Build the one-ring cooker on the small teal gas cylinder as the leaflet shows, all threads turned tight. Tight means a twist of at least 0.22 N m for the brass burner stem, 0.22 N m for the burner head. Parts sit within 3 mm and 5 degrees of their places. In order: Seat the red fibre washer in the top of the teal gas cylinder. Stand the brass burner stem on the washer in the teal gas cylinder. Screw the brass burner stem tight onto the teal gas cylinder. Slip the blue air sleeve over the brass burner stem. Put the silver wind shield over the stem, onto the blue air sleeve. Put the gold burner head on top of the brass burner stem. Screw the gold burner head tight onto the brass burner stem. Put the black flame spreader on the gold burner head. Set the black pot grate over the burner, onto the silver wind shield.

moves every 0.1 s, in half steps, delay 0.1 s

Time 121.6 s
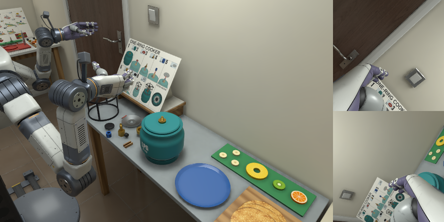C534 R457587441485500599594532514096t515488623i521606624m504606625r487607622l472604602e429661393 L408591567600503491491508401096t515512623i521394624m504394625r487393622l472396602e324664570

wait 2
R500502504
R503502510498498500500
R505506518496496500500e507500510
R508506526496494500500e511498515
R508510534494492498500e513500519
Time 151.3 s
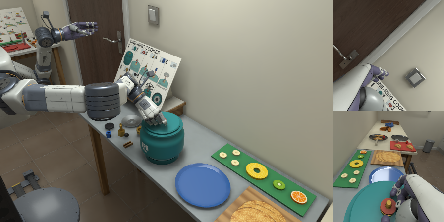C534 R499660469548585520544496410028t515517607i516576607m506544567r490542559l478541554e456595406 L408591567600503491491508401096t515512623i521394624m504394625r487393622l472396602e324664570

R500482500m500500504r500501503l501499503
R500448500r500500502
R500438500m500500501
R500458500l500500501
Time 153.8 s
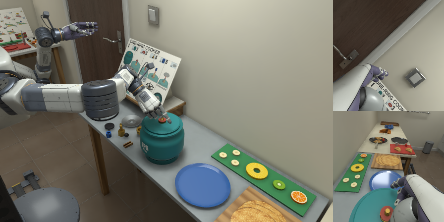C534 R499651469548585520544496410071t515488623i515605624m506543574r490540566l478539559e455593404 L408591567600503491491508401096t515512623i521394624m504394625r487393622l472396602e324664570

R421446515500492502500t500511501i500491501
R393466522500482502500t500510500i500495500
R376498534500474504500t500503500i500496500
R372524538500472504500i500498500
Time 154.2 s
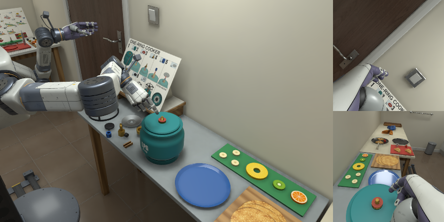C534 R483642472546586523550497414051t515502625i515592625m506543574r490540566l479539559e454590403 L408590567600503491491508401096t515512623i521394624m504394625r487393622l472396602e324664570

R376550542498472506500t500505500i500494500m500500499r500500499l500500499e515498553
R380566543498472506500t500502500i500498500m500500501r499500500l501500500e520502569
R390582543498472506500t500507500i500494500m500500498r500501499l501500499e521514585
R402594542500472504500t500499500i500502500m500500501r500500501l500500501e521532591
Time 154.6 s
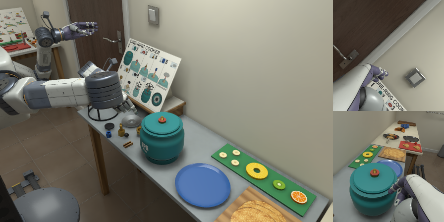C534 R460651480539587531565498424046t515504625i515588625m506543574r490540565l479539559e456590412 L408591567600503491491508401096t515512623i521394624m504394625r487393622l472396602e324664570

R418608539500476504500i500503500e518546597
R434616536500478504500
R454616531500482504500
R471608524500484504500
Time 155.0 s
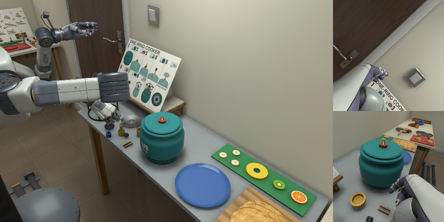C534 R445672487532588536576499435048t515504625i515590626m506543574r490540566l478539560e459598430 L408591567600503491491508401096t515512623i521394624m504394625r487393622l472396602e324664570

R487594517
R497576510498494502500
R500546506
R500520504500498500500
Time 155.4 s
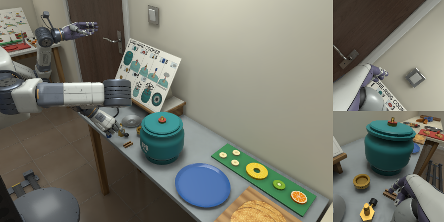C534 R442689490528588537580500440048t515504625i515590626m506543574r490540566l478539560e459609439 L408591567600503491491508401096t515512623i521394624m504394625r487393622l472396602e324664570

hold
hold
hold
R511512511
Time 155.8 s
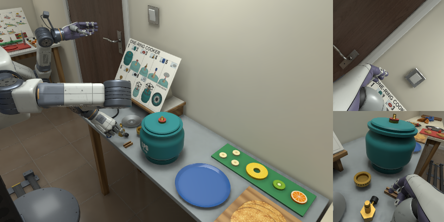C534 R442690491528588538580500440048t515504625i515590626m506543574r490540566l478539560e459610440 L408590567600503491491508401096t515512623i521394624m504394625r487393622l472396602e324664570

R521524523500502500500
R528534532
R528536534500502502500
R520536527
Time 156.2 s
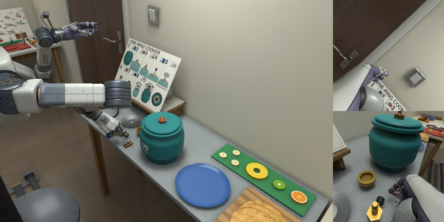C534 R446694495529588537579500439048t515504625i515590625m506543574r490540566l478539560e459612442 L408591567600503491491508401096t515512623i521394624m504394625r487393622l472396602e324664570

R513532517
R504520508
hold
hold
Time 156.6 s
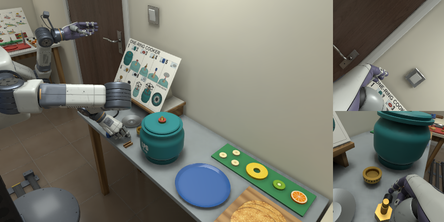C534 R448699498528588537579501439048t515504625i515590625m506543574r490540566l478539560e458615444 L408591567600503491491508401096t515512623i521394624m504394625r487393622l472396602e324664570

hold
Rt500510500i500489500
Rt500504500i500495500m500500499
Rt500519499i501481499m500500497r500501498l501500498
Rt500499500i500499500m500501500r500501500l501500500
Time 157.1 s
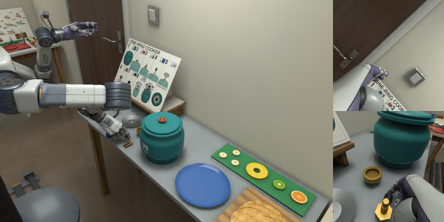C534 R448699498528588537579501439039t515509625i515583626m506543574r490540566l478539560e458615444 L408591567600503491491508401096t515512623i521394624m504394625r487393622l472396602e324664570

Rt501516498i502482497m500500499r500500499l500500499
Rt503534493i504466491m500500497r500500497l500500498
Rt504545487i505457485
Rt504540489i504461488m500500497r500500497l501501497
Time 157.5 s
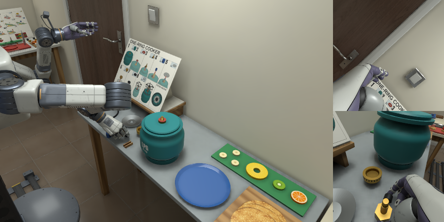C534 R448699498528588537579501439035t515511625i516580625m506544571r490541563l479539558e458615444 L408591567600503491491508401096t515512623i521394624m504394625r487393622l472396602e324664570

Rt503537490i503463489m500500497r500500497
Rt503528494i501471493m500500497l501501498
Rt503519497i499479496m500500497r500500497l500500498
Rt502514499i500485498m500500497l500500498
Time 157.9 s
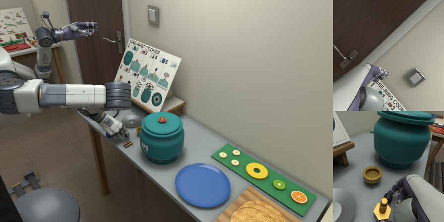C534 R448699498528588537579501439034t515513624i516579625m506544567r490541560l479540555e458615444 L408591567600503491491508401096t515512623i521394624m504394625r487393622l472396602e324664570

Rt501510499i500489499m500500497r500501497l500500498
R500496500t501507500i501493500l500501498
R500478500t501505500i501495500m500501499
R502454500t501506500i501494500m500501501r499501501l500501500
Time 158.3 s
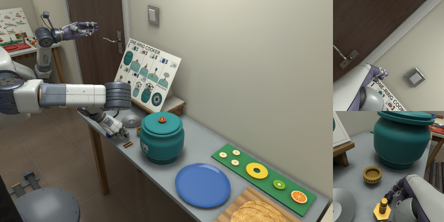C534 R448699498528588537579501439036t515511625i515580625m506544564r491541557l479541552e458615444 L408591567600503491491508401096t515512623i521394624m504394625r487393622l472396602e324664570

R504422498t501511499i501490499r499501501e505448482
R508400494t501511499i501490499m501500500r499501500
R517380489t499508499i500496499m500500499r500501499l500500499
R529370484498498500500t498494501i499509501m500499507r500499505l500498504
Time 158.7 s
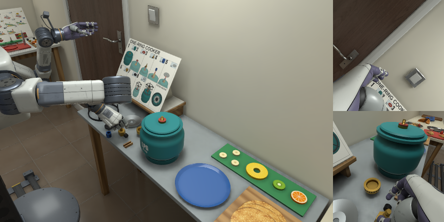C534 R449684498528588538579501439021t517521624i516569625m507545564r490542558l478541552e459607441 L408591567600503491491508401096t515512623i521394624m504394625r487393622l472396602e324664570

R541372478498492500500t499492501i499510501m499500508
R531414482500492500500m500500506
R515462489m500500504r500500502l501500502
Rr500500502l501500502
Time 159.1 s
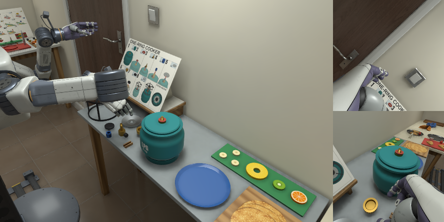C534 R455664494526589538582501442032t515515625i515579625m506544572r490541562l478539556e459594425 L408590567600503491491508401096t515512623i521394624m504394625r487393622l472396602e324664570

Rr500500502
R492500498t500506500i500495500r500499503l500500502
R469500488498498502500
R445510481496496502500i500495500
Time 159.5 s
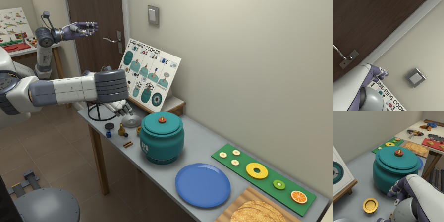C534 R454664494527589538582500442028t515517625i515577626m506544574r490540566l478539559e459593425 L408591567600503491491508401096t515512623i521394624m504394625r487393622l472396602e324664570

R431538482494492502500t500505500i500494500
R435564488494492502500t500505500
R456582499496494502500t500507499i501493499r500500499
R476584505498496502500t500501500i500498500r501500500
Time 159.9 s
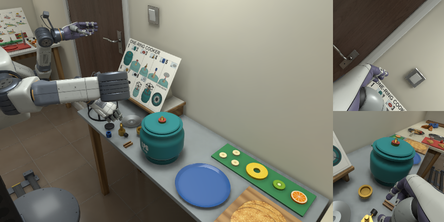C534 R443672491524590536584500446019t515523625i515570626m506544574r490540566l478539559e459597431 L408591567600503491491508401096t515512623i521394624m504394625r487393622l472396602e324664570

R493576510t499500500r501500500
R501560510t500499500r500500501
R504534508r499500500
R502514502
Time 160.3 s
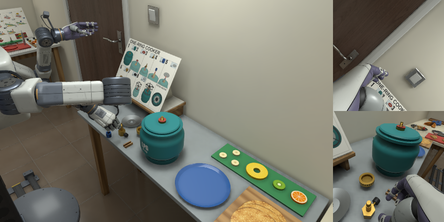C534 R441685493523590536585500447017t515525624i515569626m506544574r490540566l478539559e459606438 L408591567600503491491508401096t515512623i521394624m504394625r487393622l472396602e324664570

hold
hold
R509508513498500500500e499494514
R518516529
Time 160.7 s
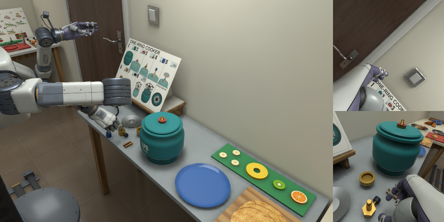C534 R441686493522590536585500447017t515524624i515569626m506544574r490540566l478539559e459607438 L408590567600503491491508401096t515512623i521394624m504394625r487393622l472396602e324664570

R524522541
R522526539
R518526527
R511526515
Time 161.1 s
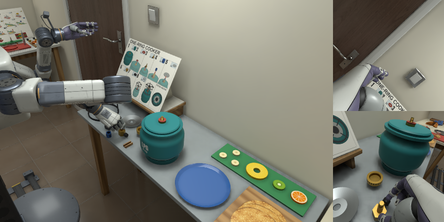C534 R445690500523591535585500447017t515524624i515569626m506544574r490540566l478539559e459607443 L408591567600503491491508401096t515512623i521394624m504394625r487393622l472396602e324664570

R504516506
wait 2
R500500500
hold
Rt500505500i500494500
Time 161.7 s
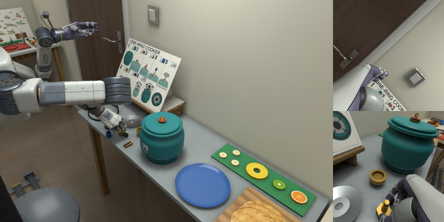C534 R446693501523591535585500447017t515524624i515569626m506544574r490540566l478539559e459609444 L408591567600503491491508401096t515512623i521394624m504394625r487393622l472396602e324664570

hold
Rt500505500i500494500
Rt500504500i501494500
Rt500504500i501494500
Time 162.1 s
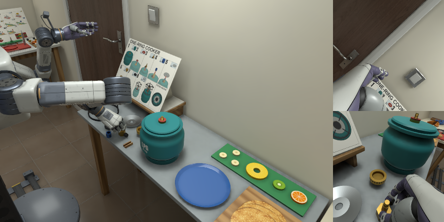C534 R446693501523591535585500447009t515530624i515563626m506544574r490540566l478539559e459609444 L408591567600503491491508401096t515512623i521394624m504394625r487393622l472396602e324664570

Rt500504500i501494500
Rt499500500i500494500
Rt500503499i500496499
Rt500509497i501492496m500500499r500500498l501500499
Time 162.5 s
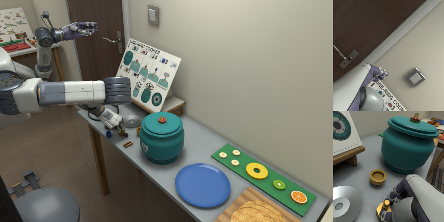C534 R446693501523591536585500447005t515531625i516557627m506544574r490540566l478539559e459609444 L408591567600503491491508401096t515512623i521394624m504394625r487393622l472396602e324664570

Rt501515496i502488495m500500497r500500497l501500497
Rt501515495i502487494
Ri502486495m500500497r500500497l501500497
Rm500500497r500500497
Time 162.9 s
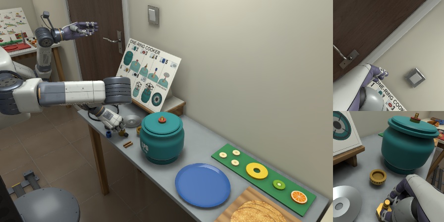C534 R446693501522591535585500447002t515533624i516557625m506544571r490540563l479539557e459609444 L408591567600503491491508401096t515512623i521394624m504394625r487393622l472396602e324664570

Rm500500497l500500498
Rm500500497r500500497l500500498
R500496500
R500478500t502514496m500500497r500501497l500501498
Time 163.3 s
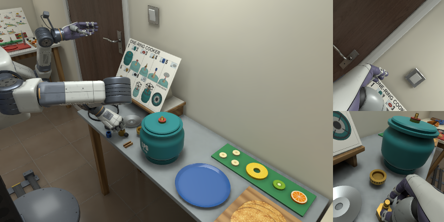C534 R446693501523591535585500447002t515533624i516557625m506544568r490540560l479540554e459609444 L408591567600503491491508401096t515512623i521394624m504394625r487393622l472396602e324664570

R502454500
R504422498m500500497r500501498l500501498
R510398495
R517376489500498500500
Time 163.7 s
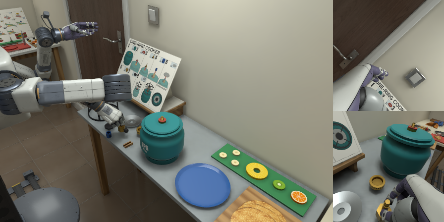C534 R447683501522591536585500447002t515533624i516557626m507544565r490541557l478541552e459605442 L408591567600503491491508401096t515512623i521394624m504394625r487393622l472396602e324664570

R529366482500494500500m500501498r500501499l500501499
R542364473500488500500e488424395
R554370467500482500500e480436371
R568378458500474500500r499502499
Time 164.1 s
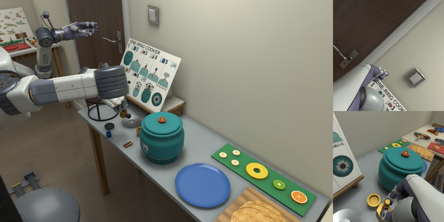C534 R453659497520591537587500451003t515533624i516557626m507545563r490541556l478542551e458592428 L408591567600503491491508401096t515512623i521394624m504394625r487393622l472396602e324664570

R579390449500466500500
R595406440500460500500
R606422434500456500500
R614442429500452500500
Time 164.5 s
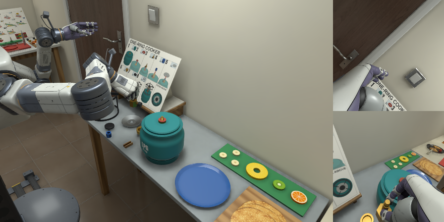C534 R468639488511591540596501472003t515534624i516557626m507545562r490543556l478542551e452589398 L408591567600503491491508401096t515512623i521394624m504394625r487393622l472396602e324664570

R618458427500448498500
R614480431500448498500
R602500438502450498500
R579520451502458498500
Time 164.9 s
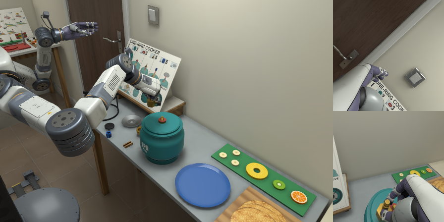C534 R489632475498591542600501504003t515534624i516557626m507545562r490543556l478542551e441601376 L408591567600503491491508401096t515512623i521394624m504394625r487393622l472396602e324664570

R558532464500466498500
R531526482500480498500
R512514493
hold
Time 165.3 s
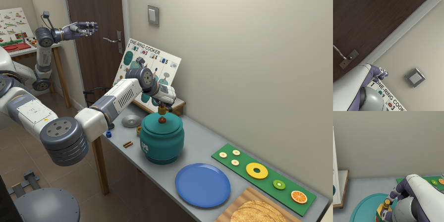C534 R499637469490591541597500523003t515534624i516557626m507545562r490543556l478542551e438605372 L408591567600503491491508401096t515512623i521394624m504394625r487393622l472396602e324664570

hold
hold
R500498500
R500498500500500502500t504513496
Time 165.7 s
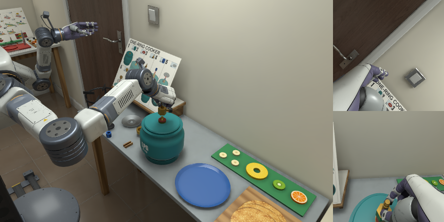C534 R499637469490591541597500523003t515534624i516557626m507545562r490543556l478542551e437605372 L408591567600503491491508401096t515512623i521394624m504394625r487393622l472396602e324664570

R502494498503498510500
R506494496509496519500
R510496493514494529500
R510500493514494533500
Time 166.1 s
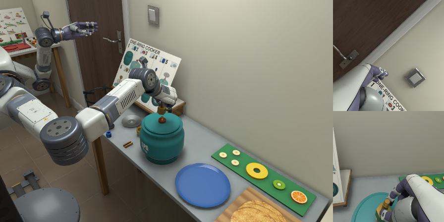C534 R499637469482588544597507524003t516533624i516557626m507545562r490543556l478542551e438605372 L408591567600503491491508401096t515512623i521394624m504394625r487393622l472396602e324664570

R506500498509496523500
hold
R498498500502500502500t501513496
hold
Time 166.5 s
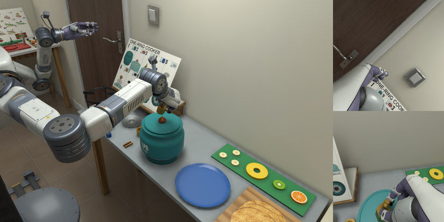C534 R500637469470582548594519527003t516533624i516557626m507545562r490543556l478542551e439604374 L408591567600503491491508401096t515512623i521394624m504394625r487393622l472396602e324664570

hold
hold
R500502500
R500514500498500498500
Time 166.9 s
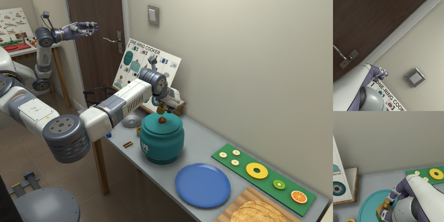C534 R499637468470582548594518528003t516533624i516557626m507545562r490543556l478542551e439604374 L408591567600503491491508401096t515512623i521394624m504394625r487393622l472396602e324664570

R498528498498500496500
R498534498
R500530498
R500518500
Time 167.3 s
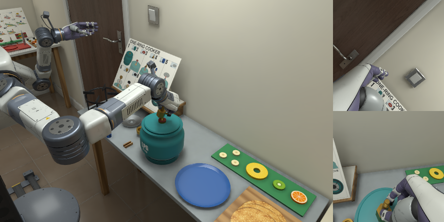C534 R499642468471583548595517527003t516533624i516557626m507545562r490543556l478542551e438605373 L408591567600503491491508401096t515512623i521394624m504394625r487393622l472396602e324664570

hold
hold
hold
hold
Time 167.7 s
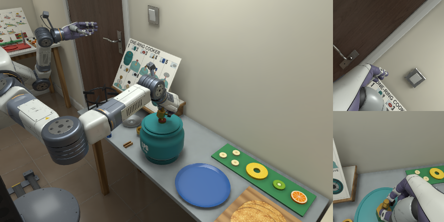C534 R499642468472583548595516527003t517533624i516556625m507545562r490543556l478542551e438605373 L408590567600503491491508401096t515512623i521394624m504394625r487393622l472396602e324664570

R500502498498500496500
R500496500496500492500t499514496
R498494500495500484500
R496492502495500478500
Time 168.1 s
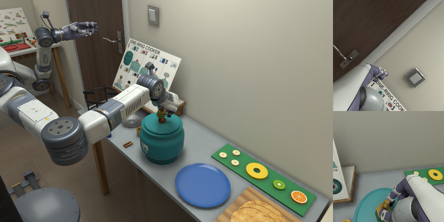C534 R499642468474585547595514527003t516533624i516556625m507545562r490543556l478542551e438605373 L408591567600503491491508401096t515512623i521394624m504394625r487393622l472396602e324664570

R494492502495500476500
R492492502497500476500
R494496502497500484500
hold
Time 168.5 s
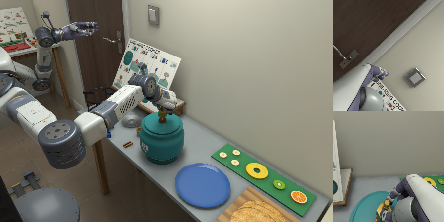C534 R499641469487589544596500527003t514533624i516557625m507545562r490543556l478542551e436607371 L408591567600503491491508401096t515512623i521394624m504394625r487393622l472396602e324664570

hold
hold
hold
hold
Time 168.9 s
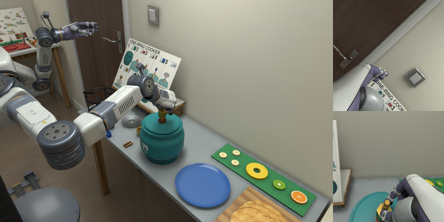C534 R499641469489589544596499527003t514533624i516557625m507545562r490543556l478542551e436607370 L408591567600503491491508401096t515512623i521394624m504394625r487393622l472396602e324664570

R500498500498500500500
R498504502
R498512502498500500500
R498518502
R500516500
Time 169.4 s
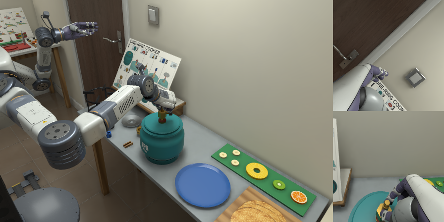C534 R499642469488590543596499527003t514533624i516557625m507545562r490543556l478542551e436607371 L408591567600503491491508401096t515512623i521394624m504394625r487393622l472396602e324664570

Rt503514496
hold
R500500498
hold
